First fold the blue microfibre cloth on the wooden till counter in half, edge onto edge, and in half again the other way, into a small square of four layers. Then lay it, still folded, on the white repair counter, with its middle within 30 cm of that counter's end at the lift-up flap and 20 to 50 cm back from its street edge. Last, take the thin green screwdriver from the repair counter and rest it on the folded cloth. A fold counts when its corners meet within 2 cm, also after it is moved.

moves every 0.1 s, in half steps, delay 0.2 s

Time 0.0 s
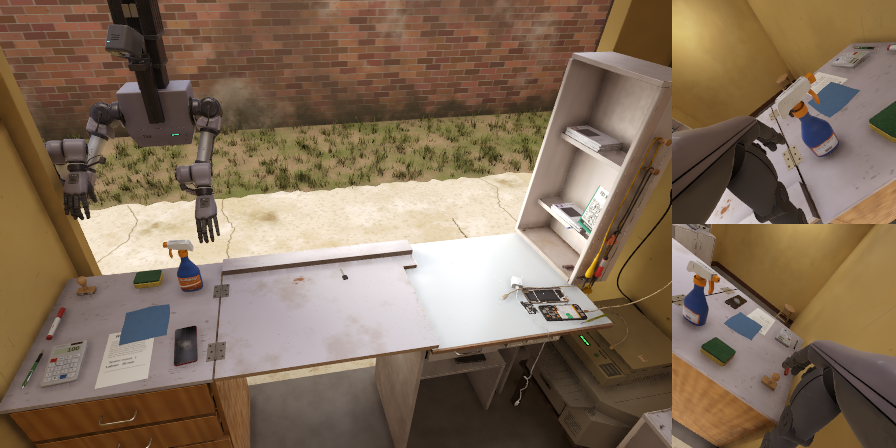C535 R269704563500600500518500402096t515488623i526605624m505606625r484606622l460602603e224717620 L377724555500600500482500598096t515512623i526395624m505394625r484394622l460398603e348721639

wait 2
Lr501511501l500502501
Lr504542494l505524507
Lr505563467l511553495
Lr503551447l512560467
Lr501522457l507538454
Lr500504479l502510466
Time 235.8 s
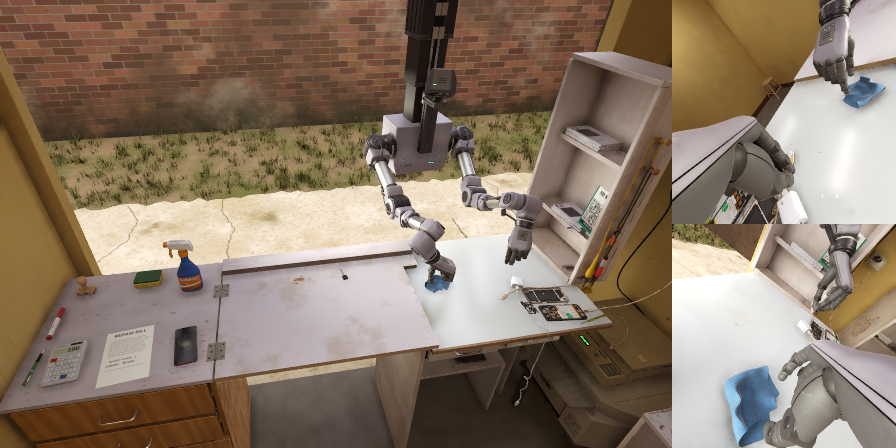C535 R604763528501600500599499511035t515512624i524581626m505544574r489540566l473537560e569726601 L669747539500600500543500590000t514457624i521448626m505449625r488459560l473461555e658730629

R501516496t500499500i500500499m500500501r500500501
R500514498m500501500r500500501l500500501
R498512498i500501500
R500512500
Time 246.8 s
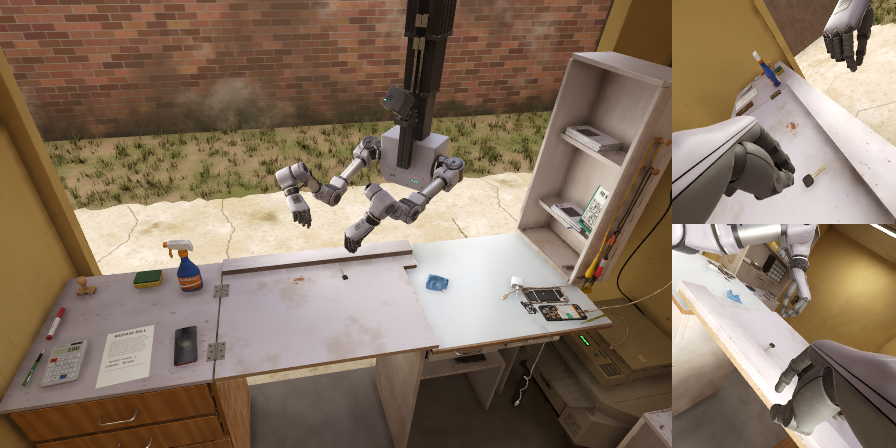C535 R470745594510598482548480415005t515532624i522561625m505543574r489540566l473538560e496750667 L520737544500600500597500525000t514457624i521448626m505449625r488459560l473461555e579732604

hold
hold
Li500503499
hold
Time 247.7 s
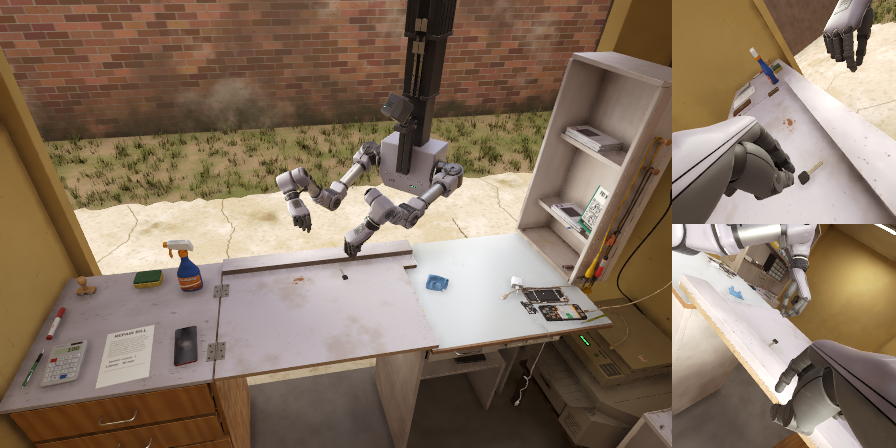C535 R470749594510598482548480415005t515532624i522561625m505543574r489540566l473538560e495756666 L520742544500600500597500525000t514457624i521447626m505449625r488459560l473461555e578738603

Lt499542500i504456497m500505458r500501505l500501503
Lt502535497m500497468r500501505l500501504
Lt502524495i502481495
Lt501512497m500498495
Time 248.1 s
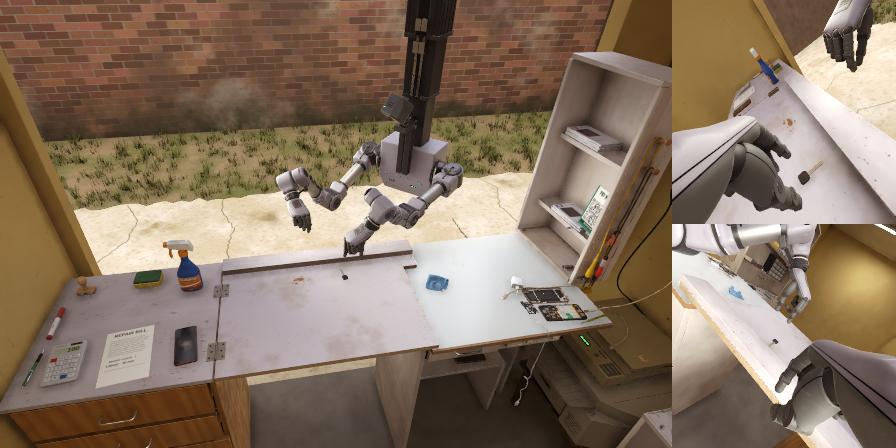C535 R470749594510598482548480415005t515532624i522561625m505543574r489540566l473538560e495756666 L520742544500600500597500525046t513495627i525407628m505461584r489460564l473462557e578738603

Ll500500501
hold
Lt501500500
L507502495501498498500t501497501i500501500
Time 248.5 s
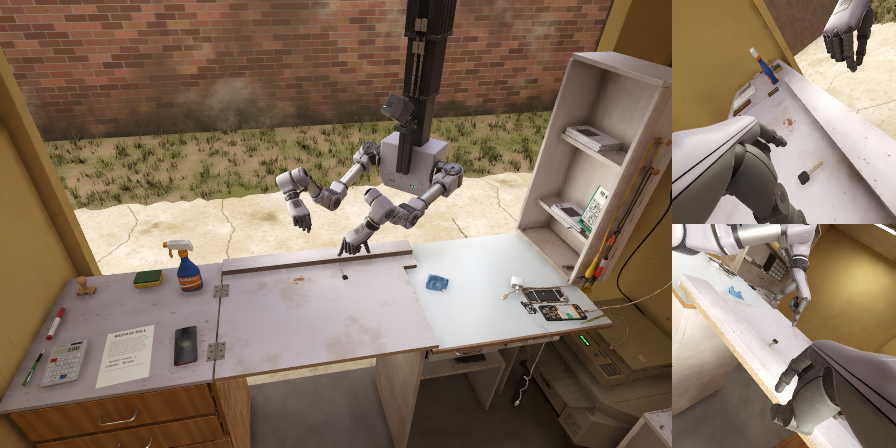C535 R470749594510598482548480415005t515532624i522561625m505543574r489540566l473538560e495756666 L520742544500600500597500525069t514513623i525399626m505457575r489460566l473462560e578738603

L523506483502494496500t500494502i499504500
L543510466503488495500t500491501i499507499
L564514453506482494500t500489501i500505499
L580516445507478492500t500489500
L589516441507476492500i500504497
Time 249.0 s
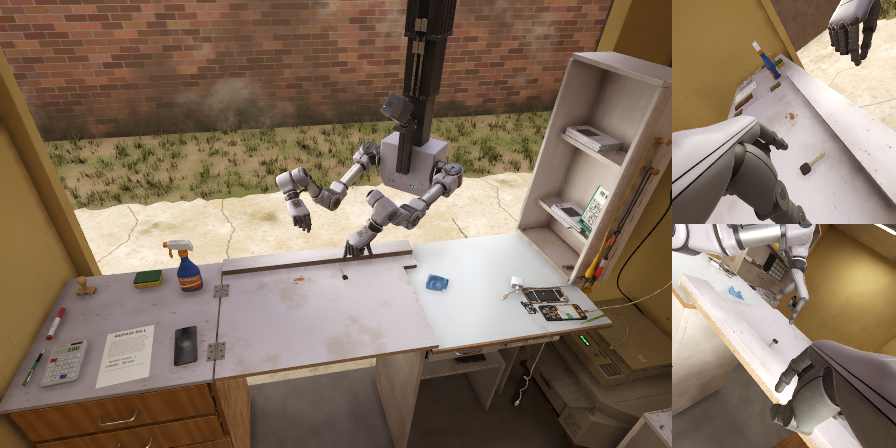C535 R469749594510598482548480415005t515532624i522561625m505543574r489540566l473538560e495756666 L524743540502600501596497529061t515508624i525406628m505457575r489460566l473462560e581739601

L593516441505474491500t500496496i500507492
L598516441505472491500t500494492i499509488
L598516444507472492500t500492488i499509486
L602516446507472492500t500491486i499509491
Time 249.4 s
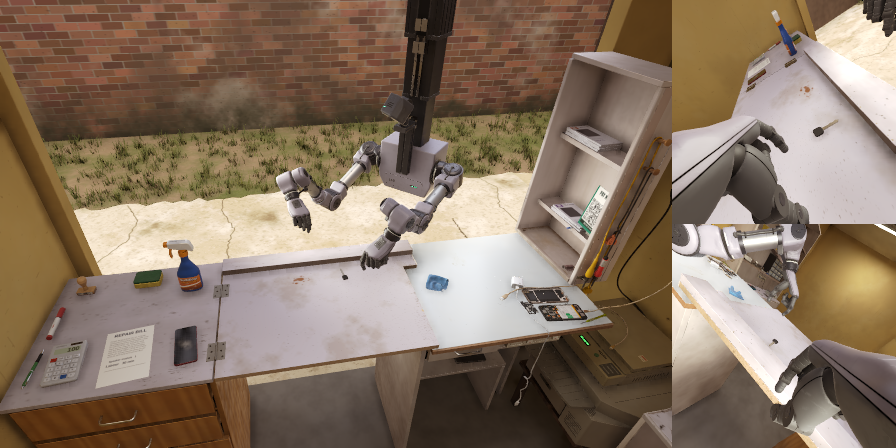C535 R470749594510598482548480415005t515532624i522561625m505543574r489540566l473538560e495756666 L542746529507600507589491544045t515496624i524414623m505457575r489460566l473462560e589740595

L602516450505472491500t500490491i499510496
L603516453504470493500t500490495i499510499
L604516454504470493500t500489499i499511500
L604516458504470493500t500490500i499505500
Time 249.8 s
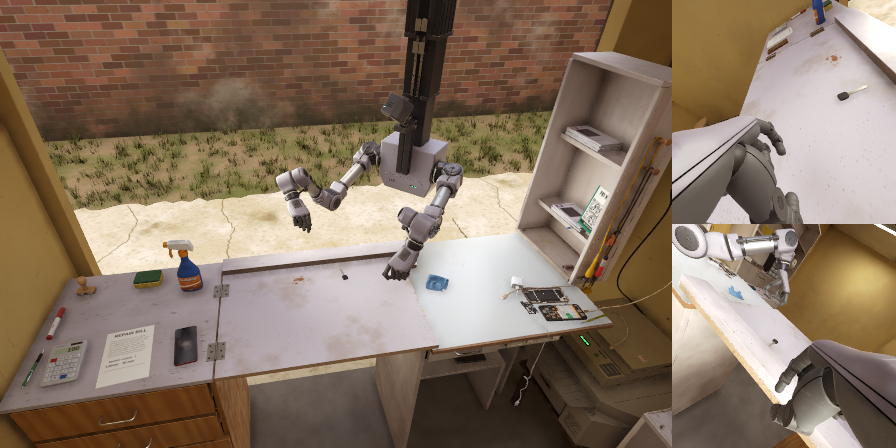C535 R470749593510598482548480415005t515532624i522561625m505543574r489540566l473538560e495756666 L563749518510599513578484561028t515484609i523426610m505457575r489460566l473462560e600741588

L605514461503470495500t500491500i499505500
L606514464503470495500t500499500i500501499
L608514465501470494500t500503499i499505498m500500498r500500499l500500499
L608514468501468494500t500505500i500502500m500500499r500501500l500501500
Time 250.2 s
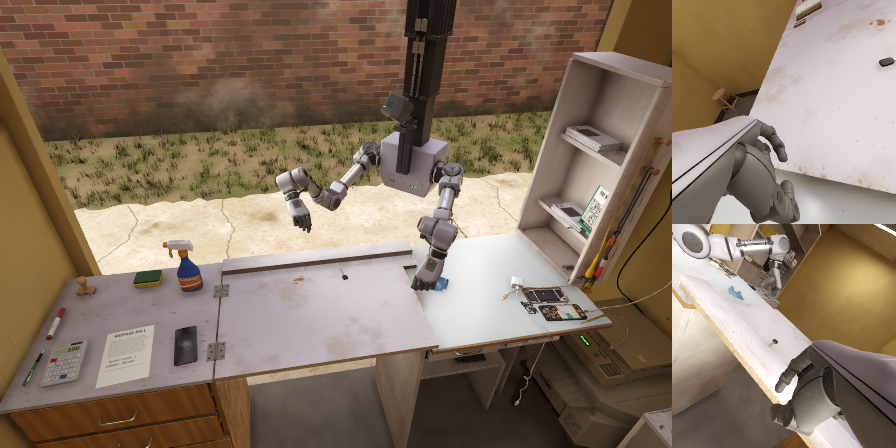C535 R470749593510598482548480415005t515532624i522561625m505543574r489540566l473538560e495756666 L585753509511598518562479576011t515472609i522435610m505457575r489460566l473462560e611743583

L611514471500468496500t500499500r500500501l500501500
L609510475498468495500t500496500r500500501l500500501
L613512477497468494500t500495500
L609512479497468494500t500498499i500502499r500500499l500499500
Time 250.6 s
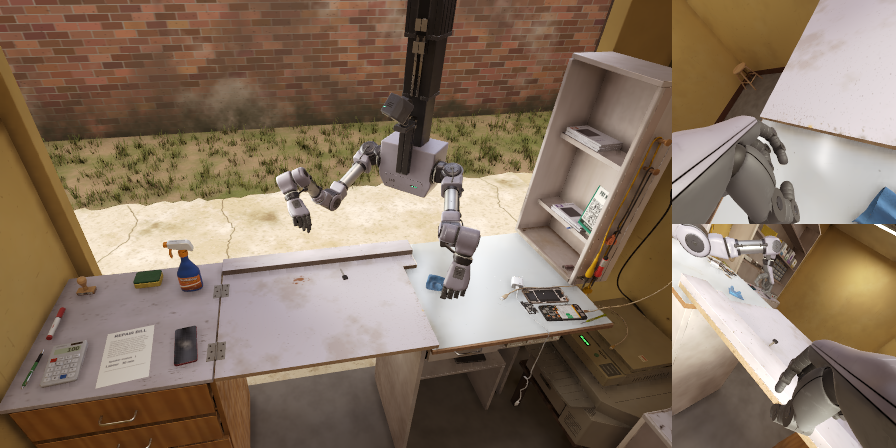C535 R470749594510598482548480415005t515532624i522561625m505543574r489540566l473538560e495756666 L610756502510597522540476588010t515473609i522439609m505457574r489460566l473463560e627744580

L611510480496468495500t501495498i500505498m500500498r500500497l500500498
L613510484496468495500t500499500i500499500m500500501r500500499l500500499
L615508485496468495500t500499501i500498501r500500501
L613508488494468494500l500500501
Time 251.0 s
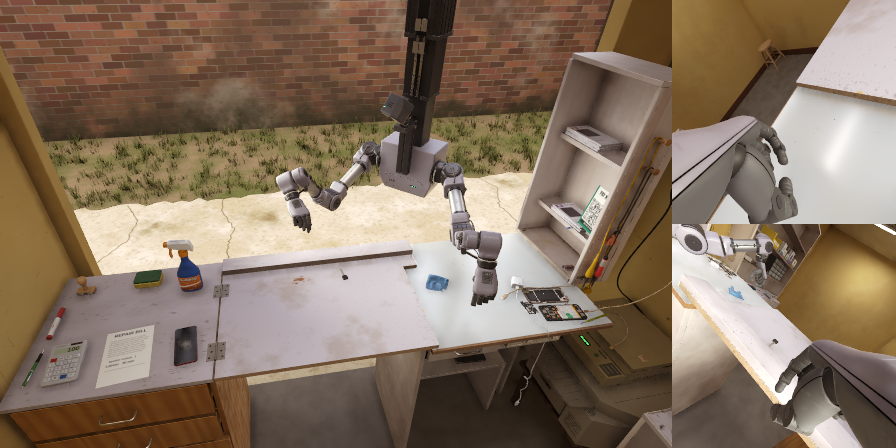C535 R470749594510598482548480415005t515532624i522561625m505543574r489540566l473538560e495756666 L630758498508597522521477595005t516469608i522441608m505457573r489460565l473462559e636746579

L612506490492468493500
L611504492490470493500
L615504494490468493500
L614504495490470493500
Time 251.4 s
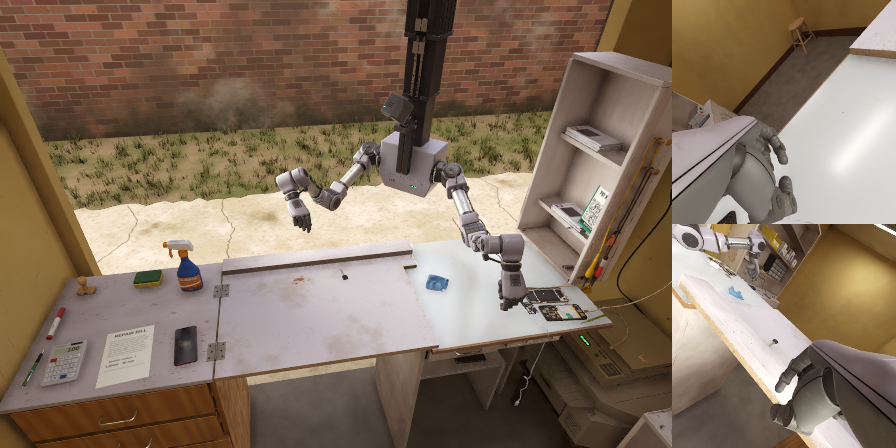C535 R470749593510598482548480415005t515532624i522561625m505543574r489540566l473538560e495756666 L653759495507598520498481598005t516468609i522439609m505457575r489460566l473463559e649746580

L612502499489470494500
L614500500488470493500
L615498501486470492500
L610498502487474491500
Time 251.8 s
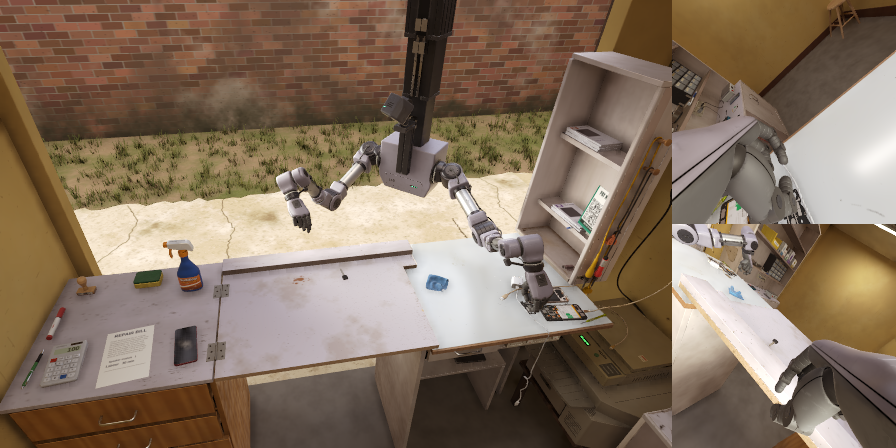C535 R469749593510598482548480415005t515532624i522561625m505543574r489540566l473538560e495756666 L680760494508599514472489595005t516468609i522439609m505457575r489460566l473462560e664746583

L611498505485474490500
L613496506484474491500
L613494509482474491500
L611494510482476491500
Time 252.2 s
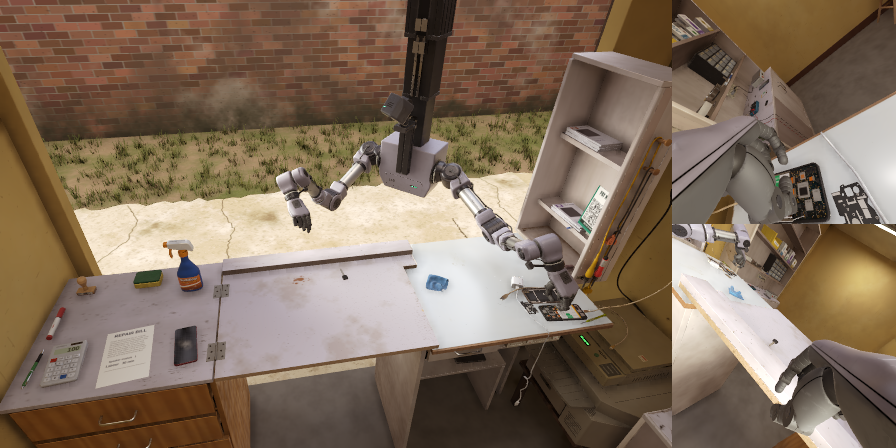C535 R469749593510598482548480415005t515532624i522561625m505543574r489540566l473538560e495756666 L704760495512599505454501589005t516468609i522439609m505457575r489460566l473462560e676745588

L604494509484478491500
L590496510485482494500
L567496507488486493500
L547498505491490495500
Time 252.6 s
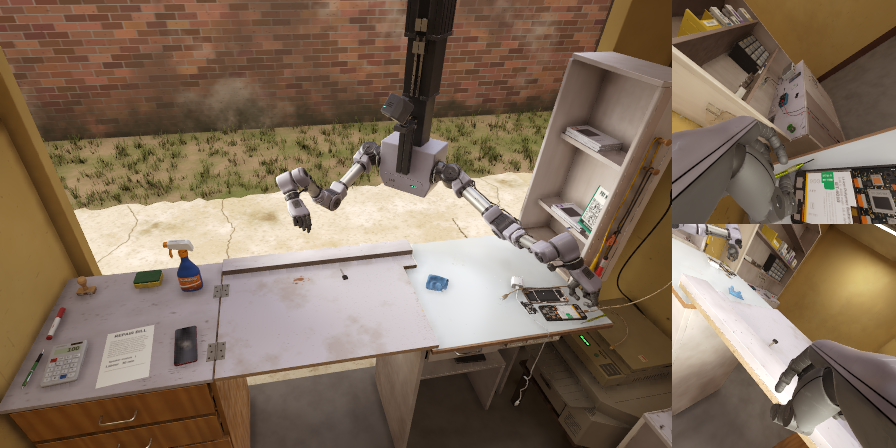C535 R470750594510598482548480415005t515532624i522561625m505543574r489540566l473538560e495756666 L726758496517599497440513579005t516468609i522439609m505457575r489460566l473462560e685742592

L526500503
L512500502498498499500
hold
hold
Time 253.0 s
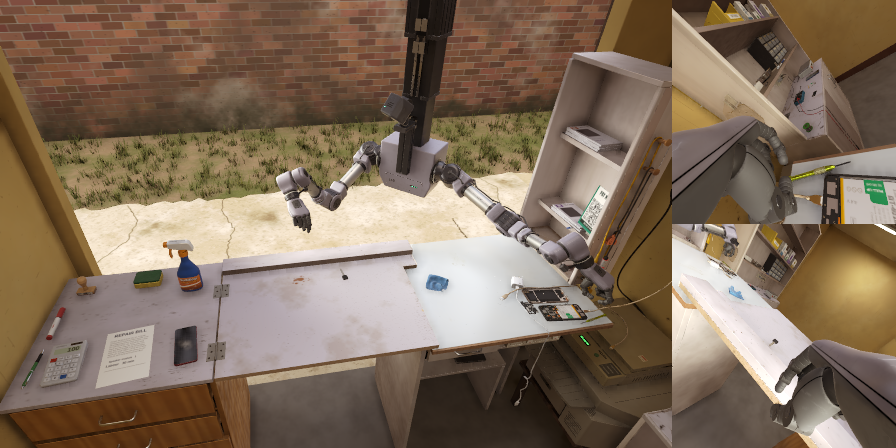C535 R470749594510598482548480415005t515532624i522561625m505543574r489540566l473538560e495756666 L735758497519598493436518575005t516468609i522439609m505457575r489460566l473462560e688741594

hold
L506518489498502499500
L511536479498504499500
L514550474498506499500
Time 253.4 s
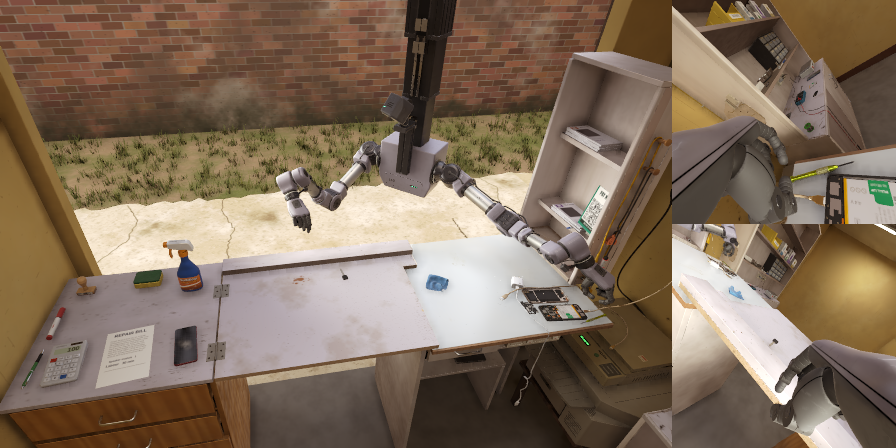C535 R470749594510598482548480415005t515532624i522561625m505543574r489540566l473538560e495756666 L735758497520598492436519574005t516468609i522439609m505457575r489460566l473462560e688742594

L515552472
L511544479499504497500
L505532487
L504524493
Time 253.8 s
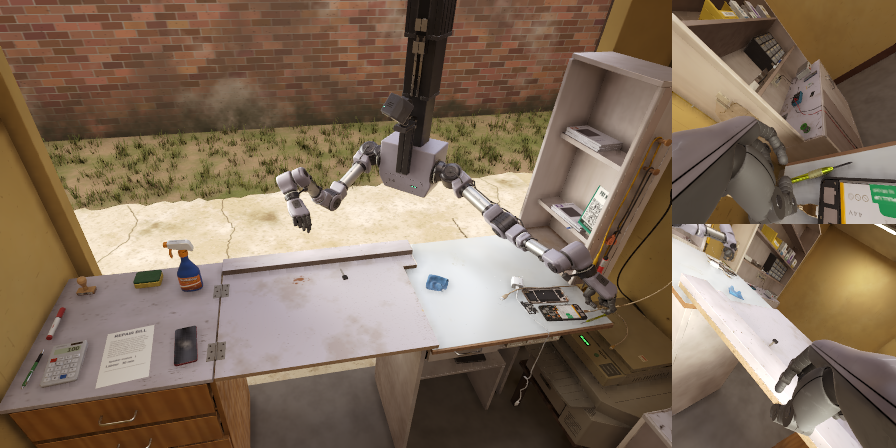C535 R470749594510598482548480415005t515532624i522561625m505543574r489540566l473538560e495756666 L738767492520598491438520576005t516468609i522439609m505457575r489460566l473462560e681740589

L502522496498500499500
L499520497
L502520501
hold
